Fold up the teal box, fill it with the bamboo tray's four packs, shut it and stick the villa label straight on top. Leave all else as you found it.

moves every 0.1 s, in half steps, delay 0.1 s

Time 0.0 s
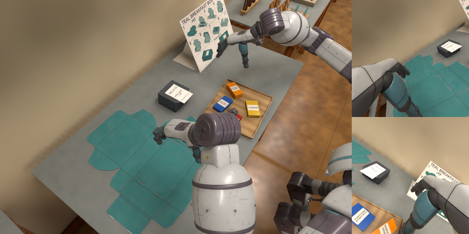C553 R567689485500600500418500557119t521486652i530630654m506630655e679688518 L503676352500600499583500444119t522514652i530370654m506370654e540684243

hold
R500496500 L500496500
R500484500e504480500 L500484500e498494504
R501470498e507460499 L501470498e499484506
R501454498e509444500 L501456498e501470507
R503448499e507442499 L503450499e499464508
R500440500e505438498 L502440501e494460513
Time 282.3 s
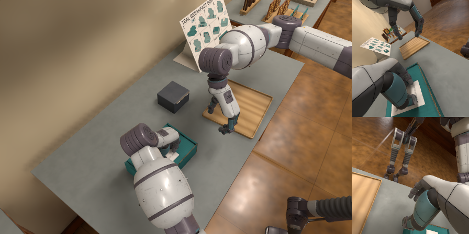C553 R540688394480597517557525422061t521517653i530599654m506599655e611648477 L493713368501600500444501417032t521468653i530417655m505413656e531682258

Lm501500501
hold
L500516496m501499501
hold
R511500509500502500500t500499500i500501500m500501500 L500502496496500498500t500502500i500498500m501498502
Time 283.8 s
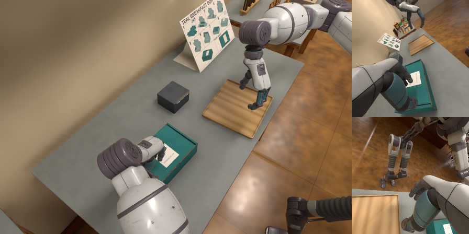C553 R575683422483598514536519409072t521512653i530604654m506604655e662637492 L479695345500600500461500408046t521475653i530409655m506408655e530674241

R522498518 L440480422498484499500t500505500i500495500m500495500e503474458
L442482427498484499500t500502500i500499500m500499500e501472463
L451486437498486499500t500505500i500496500m500496500
L468488458500492500500i500496500m500497500
L486494481499496502500i500497500
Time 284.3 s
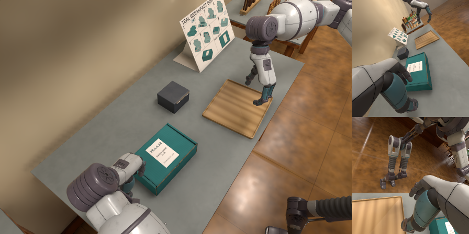C553 R580682426484598514533518407074t521511653i530605654m506606655e672634492 L466691328501600500473500404056t521480653i530404655m506404655e531668231

hold
hold
hold
hold
L500500500
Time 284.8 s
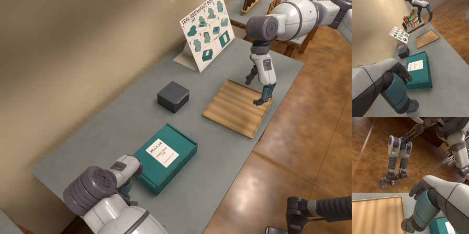C553 R580682426484598514533518407074t521511653i530605654m506606655e672634492 L464690326500600500474500403061t521483653i530401655m506401655e531668230

hold
R503500499
hold
hold
hold
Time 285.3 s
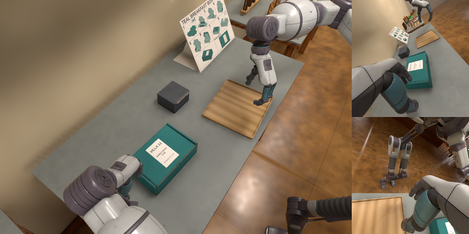C553 R580682426484598514533518407074t521511653i530605654m506606655e672634492 L464690326500600500474500403061t521483653i530401655m506401655e531668230

hold
hold
hold
hold
hold
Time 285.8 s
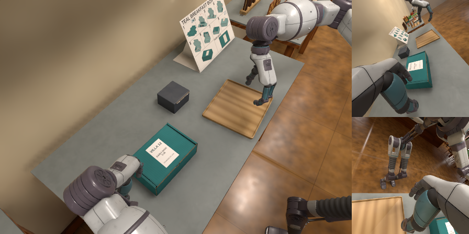C553 R580682426484598514533518407074t521511653i530605654m506606655e672634492 L464690326500600500474500403061t521483653i530401655m506401655e531668230

hold
hold
hold
hold
hold
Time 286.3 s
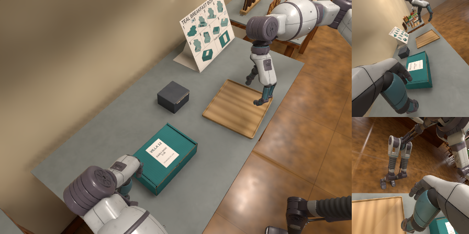C553 R580682426484598514533518407074t521511653i530605654m506606655e672634492 L464690326500600500474500403061t521483653i530401655m506401655e531668230

done
